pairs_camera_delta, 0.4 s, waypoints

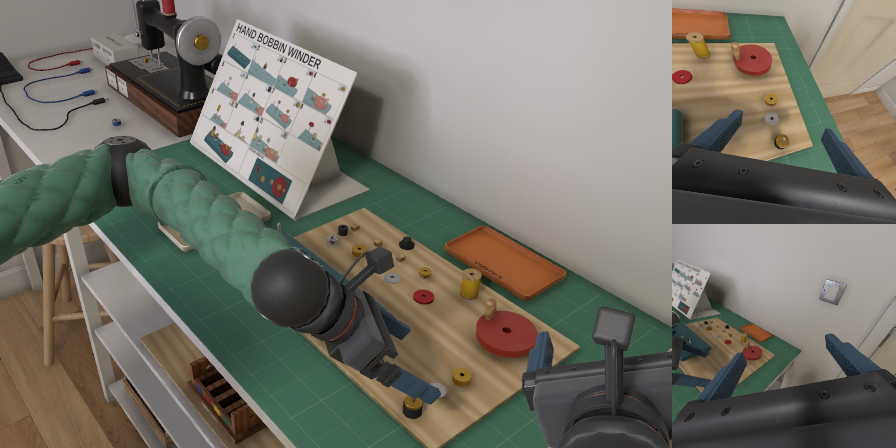R 247 101 610, 34 -36 87, 87 -22 -44, 110. L 99 174 877, 73 49 48, 21 51 -83, 110. Camera 716, 1 -84 -54

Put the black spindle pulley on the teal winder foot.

R: position x=+0 y=+0 z=+0 rotation rx=+0.0 ry=+0.0 rz=-0.1 | L: position x=+1 y=+16 z=-4 rotation rx=+1.6 ry=-0.4 rz=-1.9
